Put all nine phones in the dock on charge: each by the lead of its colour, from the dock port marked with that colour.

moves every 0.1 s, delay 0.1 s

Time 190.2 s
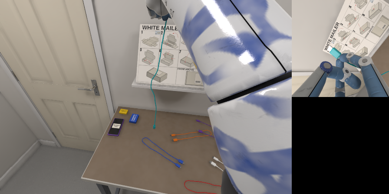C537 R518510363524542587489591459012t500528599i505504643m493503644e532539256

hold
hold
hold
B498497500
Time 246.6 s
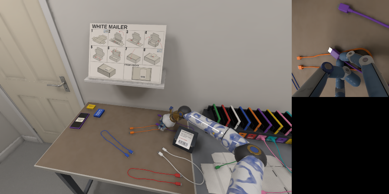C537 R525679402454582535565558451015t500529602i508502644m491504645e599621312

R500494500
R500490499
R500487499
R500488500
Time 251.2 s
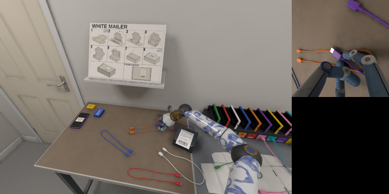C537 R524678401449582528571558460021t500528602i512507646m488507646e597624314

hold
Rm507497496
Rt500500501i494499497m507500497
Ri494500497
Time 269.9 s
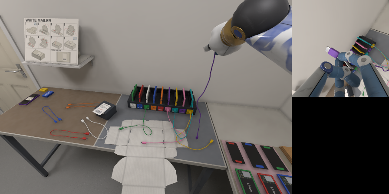C537 R564535367523542587489591459010t500528601i506499643m494500643e588550255

hold
hold
hold
hold
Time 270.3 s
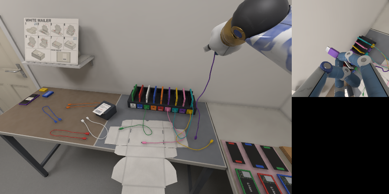C537 R564535367523542587489591459010t500528601i506499643m494500643e588550255

hold
hold
hold
hold
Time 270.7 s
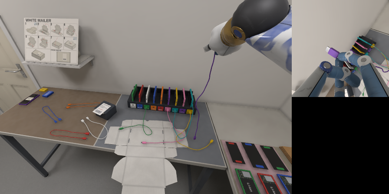C537 R564535367523542587489591459010t500527601i506499643m494500643e588550255

hold
R495500499
R489501499
R478501498500499500500
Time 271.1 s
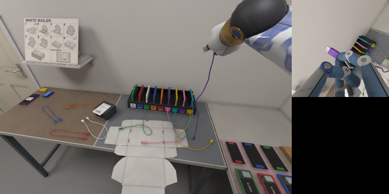C537 R561535367523542587489591459010t500528601i506500643m494500643e587550255

R470501497
R462502496500499500500
R457502495500498500500
R456502495500498500500
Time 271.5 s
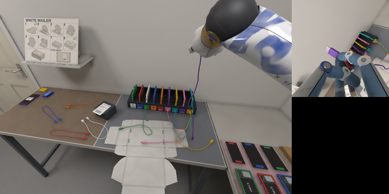C537 R544536365521542588490591459010t500528601i506499643m494500643e581546256

R456503495500498500500
R458506494500498500500e479491500
R461510493500497500500e482493499
R468515491500497501500
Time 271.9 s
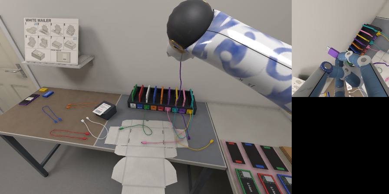C537 R528539363520542589491591459010t500527601i506499643m494500643e572543257

R473521489499497501500
R479525488e506503505
R485527487499498500500e511505507
R496525488498499500500
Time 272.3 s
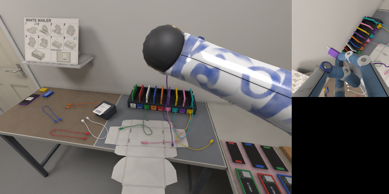C537 R518550357516543589492590458010t500528601i506500643m494500643e574543258

R507521488497500501500
R516516489496502501500
R523514490495503501500
R526513490495503501500
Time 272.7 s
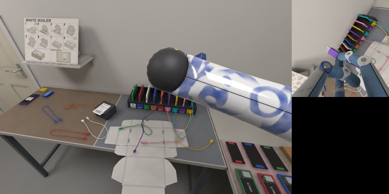C537 R526558352518547586490588454010t500527601i506500643m494500643e581546258

R528513489495503501500
R532515488493503501500
R534516487492502502500e524514492
R537518487490502502500
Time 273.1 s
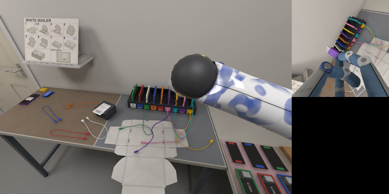C537 R538564347519555581487584447010t500528601i506500643m494500643e592552255

R539518485489501502500
R541519485489501502500
R541520485489501503500e522520484
R536523487489501503500e518517483
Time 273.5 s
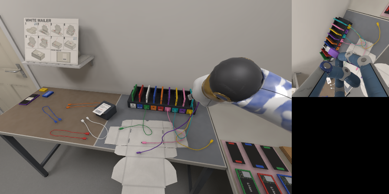C537 R555572341518567572483574435010t500528601i506500643m494500643e603562250

R529526490490500502500e516516489
R521534497490500502500
R513542502491500502500
R504548506491499501500
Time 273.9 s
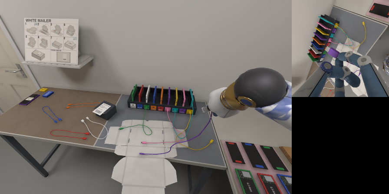C537 R564587339515577562481564425010t500527601i506500643m494500643e609569248

R499550509491499501500
R497551510492499502500
R496552510492499502500
R497551512492499502500
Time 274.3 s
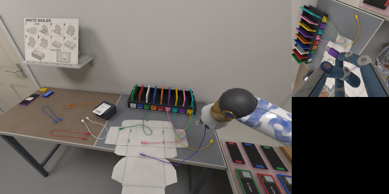C537 R563613343513585550481552417010t500528601i506500643m494500643e611571253

R498547516493499502500e504509523
R500541523495499501500e502509527
R502535529496500501500e499507530
R502530536e497507534
